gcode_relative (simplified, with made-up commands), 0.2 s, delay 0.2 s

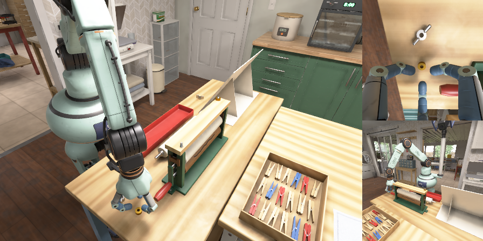R 461 -207 36, 0 -1 -100, 50 87 0, 33, tips 0 -25 133, 21 12 133, -22 12 133. Base. Camera 754 -429 598, -45 68 -58, 83 56 2

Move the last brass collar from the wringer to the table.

G91 G1 X0.6 Y14.5 Z45.4 A-0.1 B-0.3 C-2.2 S33.8
